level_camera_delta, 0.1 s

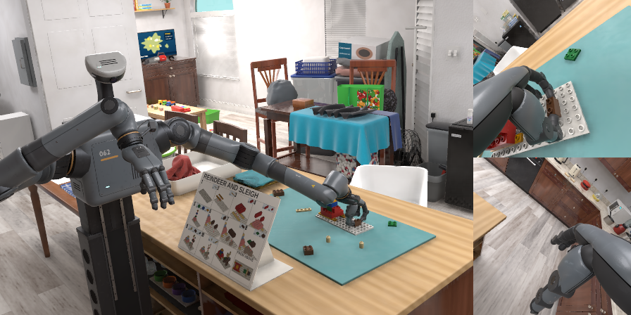R -244 453 1172, 0 100 0, 63 0 -78, 96, tips 17 -13 122, 29 106 123, 6 107 125, -18 107 121. L 390 831 1706, 0 100 0, -73 0 -69, 14, tips 17 -25 108, 26 -66 110, 6 -44 64, -14 -42 57. Base. Camera 862, -2 30 95, 100 8 0

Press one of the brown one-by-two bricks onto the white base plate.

R500500500t500500500 L500501500500500500486t503484494i499517491m500500500r500501501 B500500500
